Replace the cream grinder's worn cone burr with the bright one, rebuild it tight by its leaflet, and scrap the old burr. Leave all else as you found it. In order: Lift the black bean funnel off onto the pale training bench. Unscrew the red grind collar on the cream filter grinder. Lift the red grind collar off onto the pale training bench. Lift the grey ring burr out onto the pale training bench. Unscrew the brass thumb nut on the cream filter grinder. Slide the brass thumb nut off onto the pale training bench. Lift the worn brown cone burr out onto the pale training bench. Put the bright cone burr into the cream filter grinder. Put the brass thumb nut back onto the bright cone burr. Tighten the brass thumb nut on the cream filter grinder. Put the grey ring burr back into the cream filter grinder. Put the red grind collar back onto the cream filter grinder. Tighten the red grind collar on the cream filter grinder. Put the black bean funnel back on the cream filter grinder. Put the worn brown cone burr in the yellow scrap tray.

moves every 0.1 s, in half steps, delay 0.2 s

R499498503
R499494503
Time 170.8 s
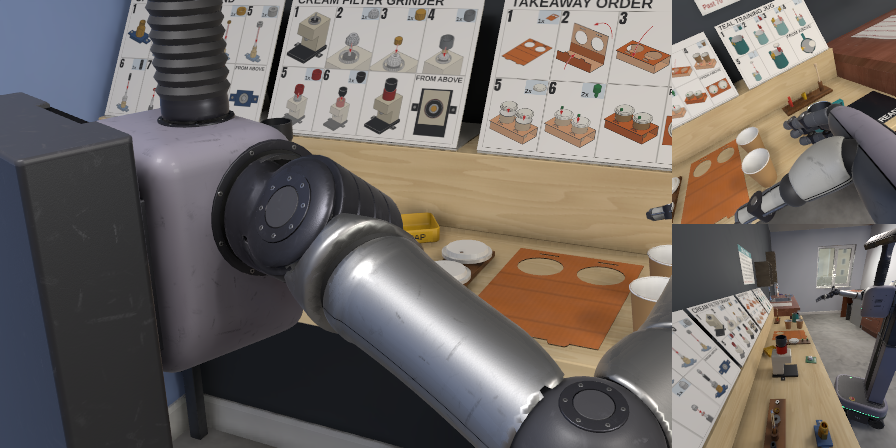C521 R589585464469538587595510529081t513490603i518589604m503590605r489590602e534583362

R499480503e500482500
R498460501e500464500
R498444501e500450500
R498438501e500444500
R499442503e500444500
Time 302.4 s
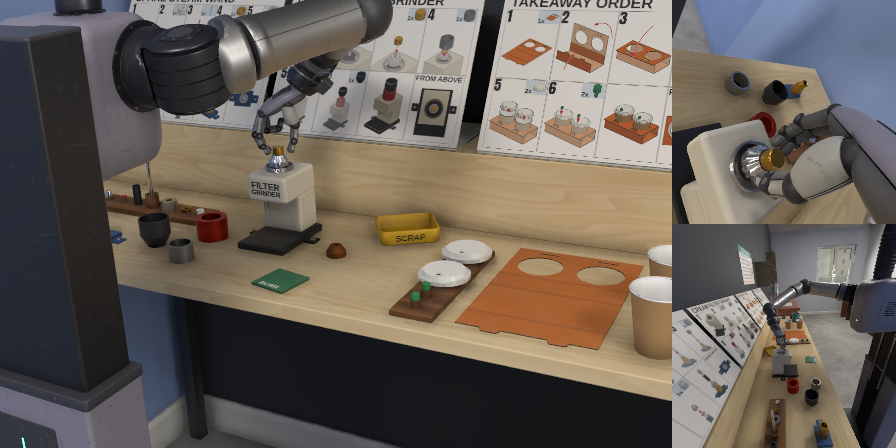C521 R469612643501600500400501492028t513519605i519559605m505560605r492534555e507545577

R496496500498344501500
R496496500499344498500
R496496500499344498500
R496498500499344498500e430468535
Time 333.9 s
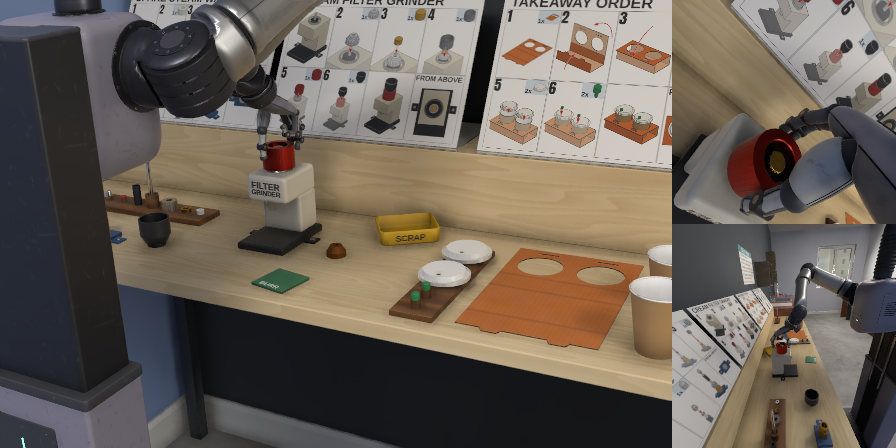C521 R469613643500600500555500584069t513498604i520580605m505581605r492534555e497524580

R499496498502432499500t500506500i500495500m500495500
Rt499501500i500495500m500495500
Ri500495500m500495500
Rt499507500i500497500m500498499
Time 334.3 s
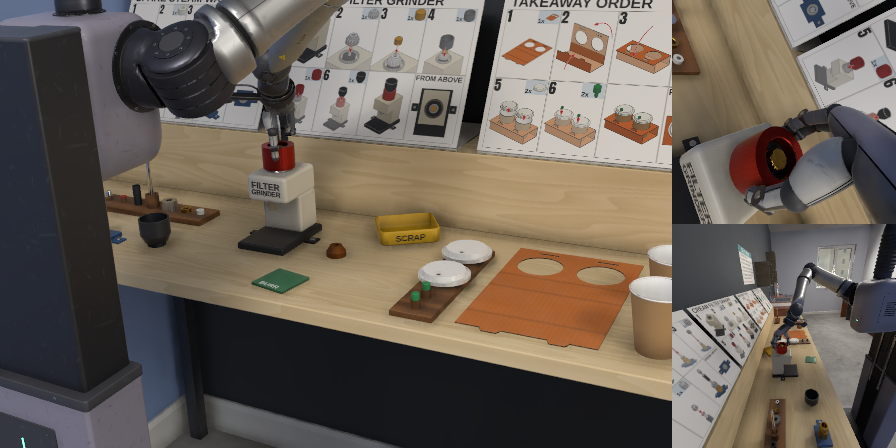C521 R469612642500600500502500600056t514505604i520573605m505574605r492534555e503523570

R498498501t500521499i500492500m500493499r500500498
Rt501533494i499486499m500488497
R498498501500502500500t502536492i499483498m500485497r500500498
R499498503500516500500t502536492i499482498m500484497r500500498
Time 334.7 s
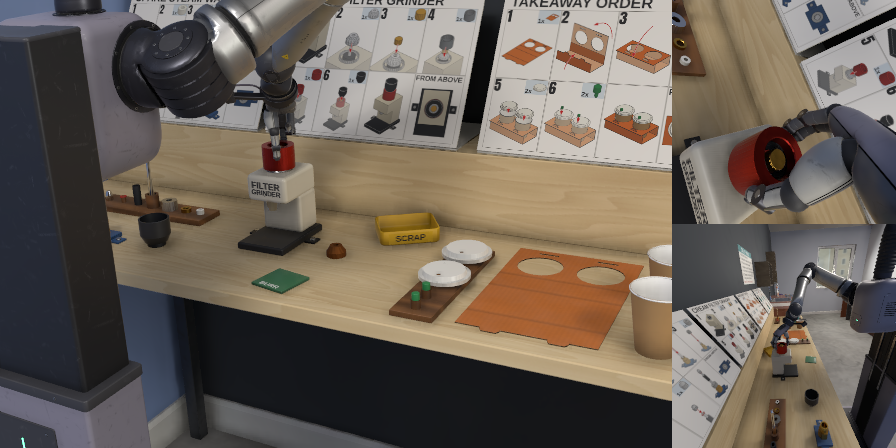C521 R469612642500600500500500600054t514506604i520572605m505572605r492534554e503523570

R499498503500536500500r500500498
R499498503500574500500r500500498
R499498503500612500500r500500498
R499498503500638500500e447512574
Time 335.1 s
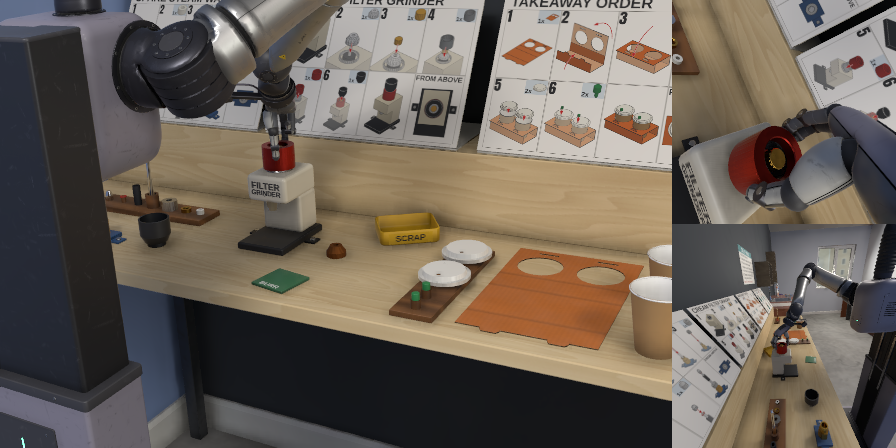C521 R469612642500600500515500599052t513507605i521572605m505572605r492534551e503523572

R499498503502650499500r500500498
R499498503501656497500
R498498501501658497500r500501498
R498498501499658498500
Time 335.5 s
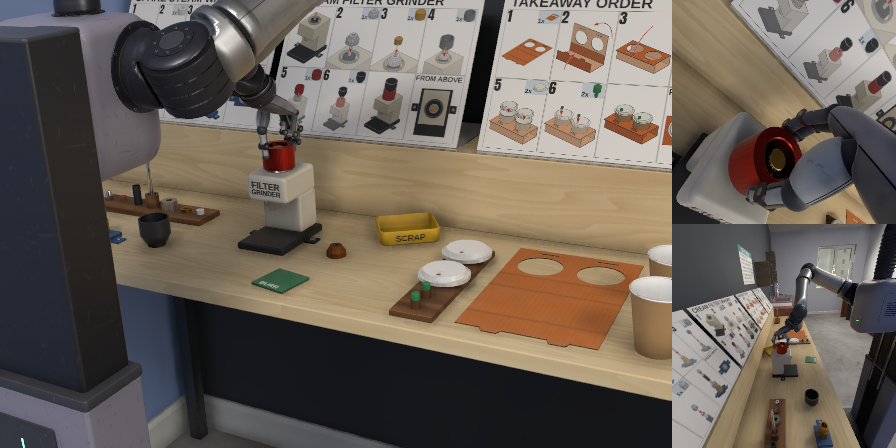C521 R469612643499600500578501562052t512506605i521571605m505571605r492534549e494525583

R498498501499658498500
R500498500499658498500t506536491r500501499
R498498501499658498500
R500498500500658500500
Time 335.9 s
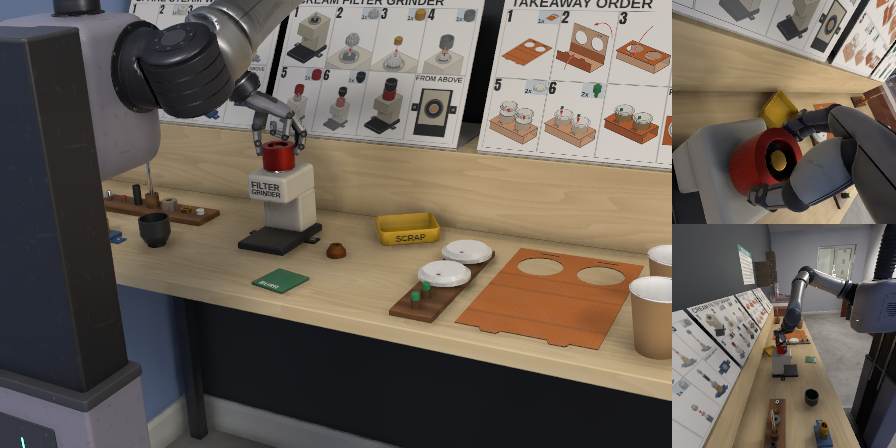C521 R469612643499600500599501483052t511507605i521571605m505572605r492535548e484531594

R498498501500656500500
R498498501500656500500
R500498500500658500500
R500498500498658501500
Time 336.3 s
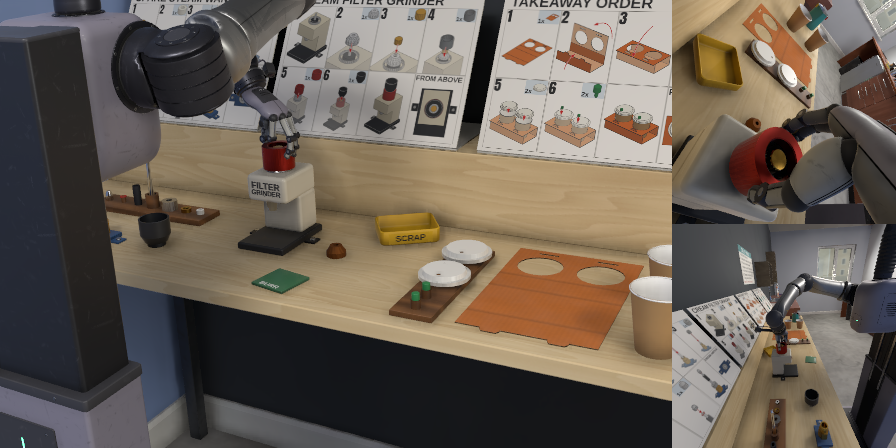C521 R469612643500600501554501416052t512507605i521572605m505572605r492536547e480540599

R500498500498658501500t506535492i497482498m500483497
R500498500498658501500
R500498500500658500500
R502498499501658502500e594508436
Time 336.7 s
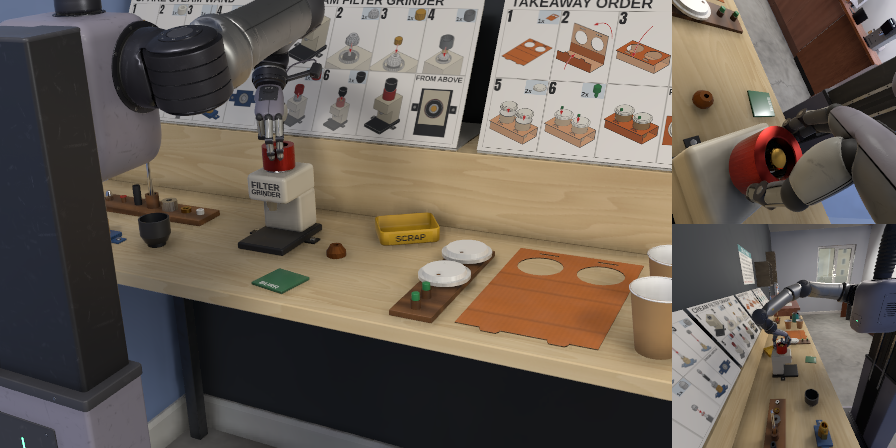C521 R469612643500600501474501403052t514507605i520572605m505572605r492536547e485546598

R502498499501660502500
R502498499499660503500e607504400
R500496500499658503500t502527495i499486499m500488498
R500496500499642503500t501509500i500495500m500496500
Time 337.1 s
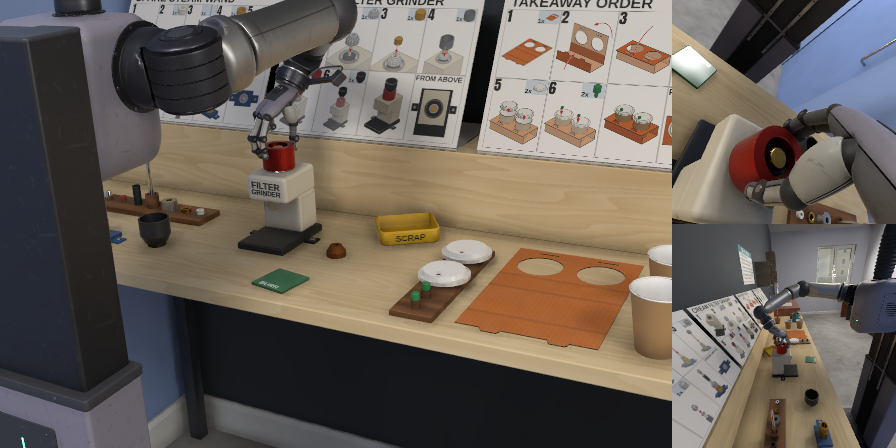C521 R469612643501600501411501454052t515507605i519572605m505572605r492536547e499546587

R499496498502618504500t500499500i500501500m500501500
R497496499502580504500t500498500i500502500m500502500
Rt500497500i499503500m500503500
R498498501501520502500t501496500i499504500m500504500
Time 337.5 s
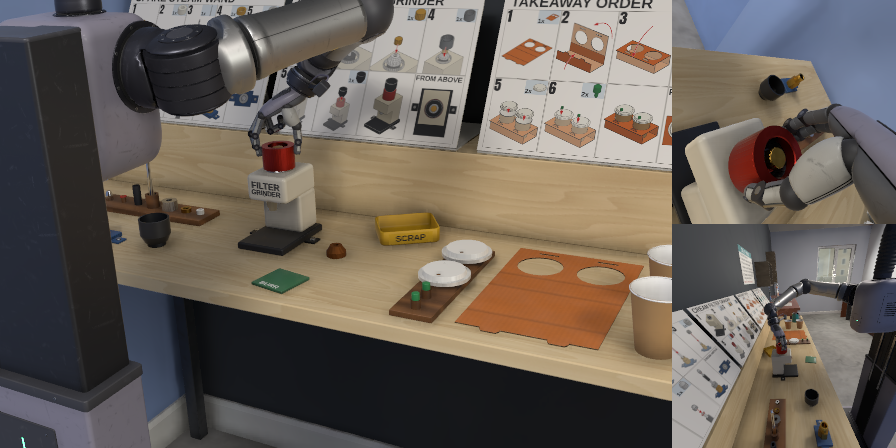C521 R469612643501600500401501514056t515506605i520574605m504574605r492536547e508544576

Rt499490499i500509500m500509500r500499504
Rt498493500i501505500m501505500
Rt498496500i501501500m501502500r500499505
R497498499500496500500t499501500r500499504
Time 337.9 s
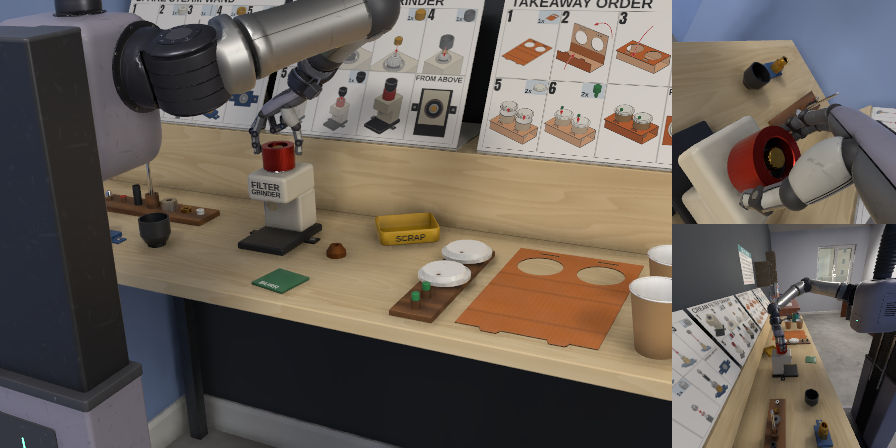C521 R469612643500600500404500528072t514497604i520582605m505581606r492535550e510542572

R497498499500478500500t499502500r500499504
R497498499499452498500
R497500499499414498500
R497500499499382498500
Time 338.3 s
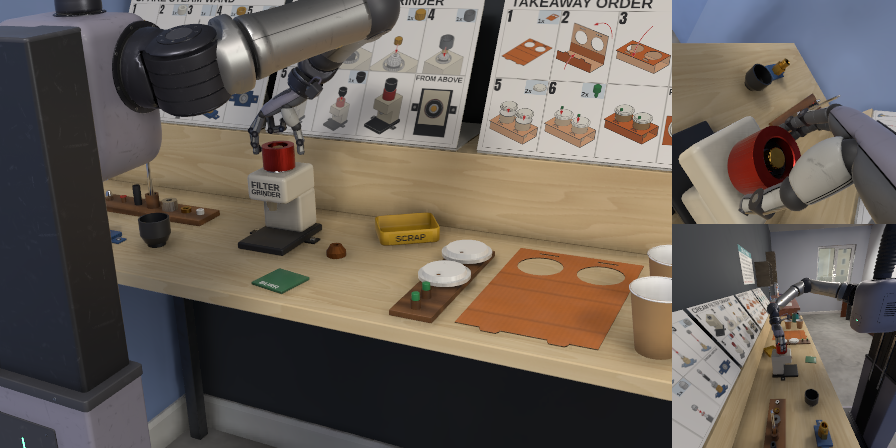C521 R469612643500600500403500522070t513498605i520580605m505581606r492534554e510543573

R496500500500360500500
R496498500500350500500
R496498500498346501500
R496496500498344501500
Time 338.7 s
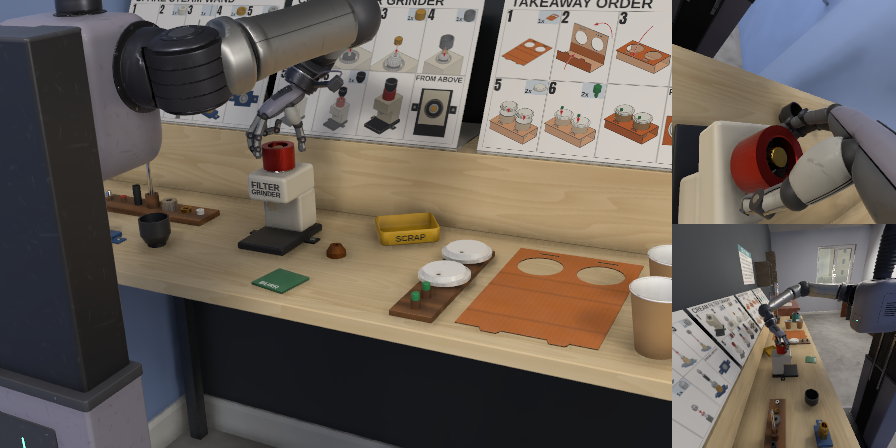C521 R469612643501600501411501454070t513498605i520580605m506581606r492534555e500548586

R496496500497344499500
R496496500499344498500e426484546
R497498499499344498500e438464532
R497496499499344498500e447440519
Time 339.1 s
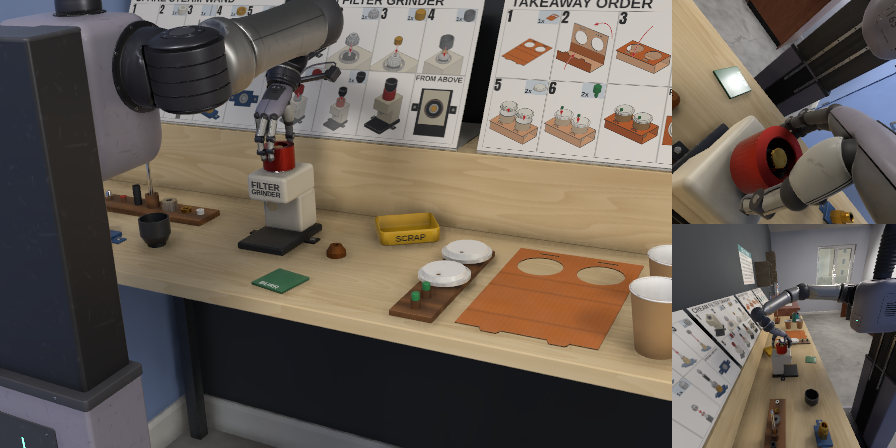C521 R469612643499600501474501403070t513498605i520580605m506581606r492534555e487549597

R499496498498342496500
R499496498498344496500
R501498497499344498500
R499498498499344498500
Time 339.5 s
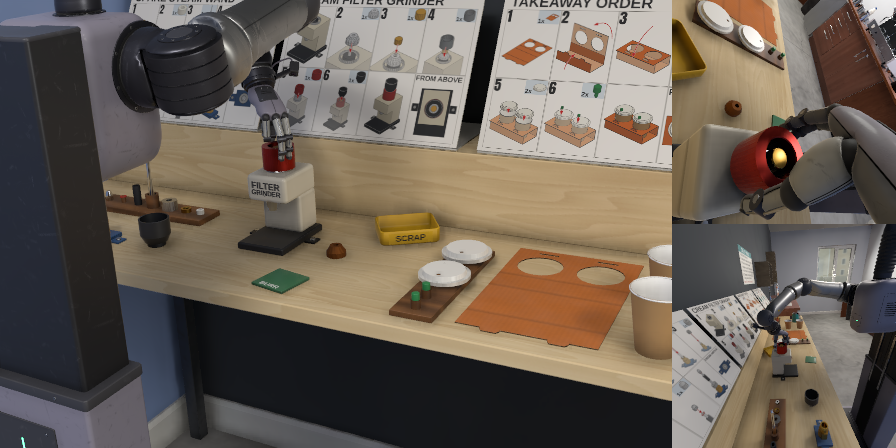C521 R469612643500600501545501411070t513498605i520580605m506581606r492534555e481543599

R499498498499344498500
R497498497499344498500
R497498497499344498500
R497498497499344498500
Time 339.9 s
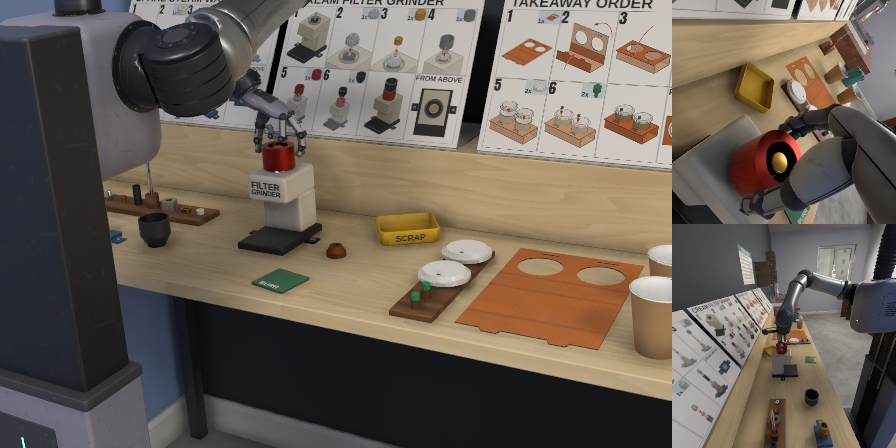C521 R469612643500600501597500474070t513498605i520580605m506581606r492534555e483533596

R497498497500344500500
R497498497500344500500
R495498498500344500500
R495498498499348498500t500504500i500496500m500496500
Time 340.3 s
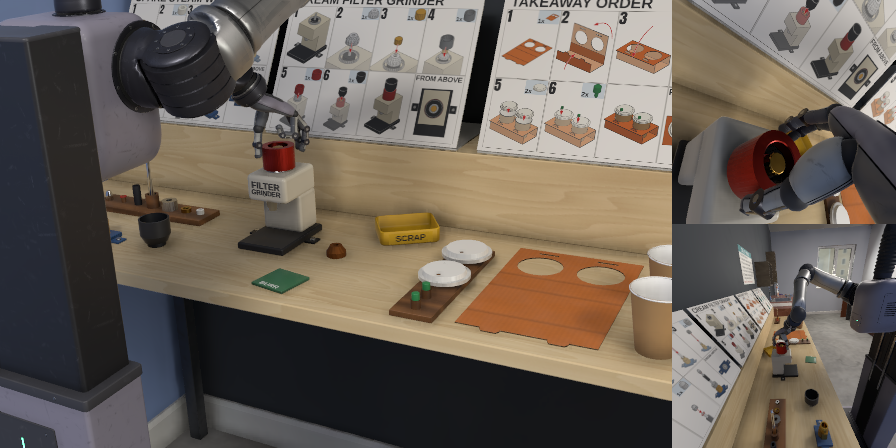C521 R470612643500600500578500562070t513498605i520580605m506581606r492534555e494525583

R497498497502368499500t500505500i500495500
R497496497502394499500m500496500
R499496498502432499500t500504500i500495500m500495500
Rt500505500i500495500m500495500
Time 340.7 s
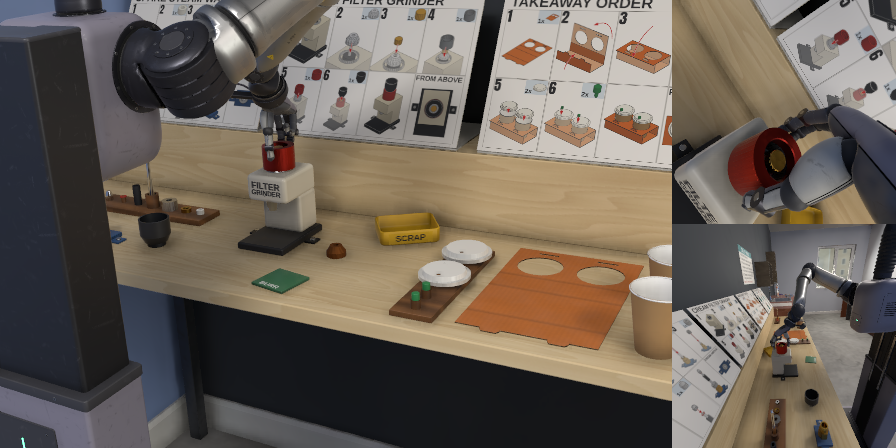C521 R469612643500600500516500599061t513503605i520576605m505577606r492534555e502523572

Ri500495500m500495500
Rt500499500i499500500m500495500
Rt500506500i500497500m500497499
Rt500520499i499491500m500492499r500500498
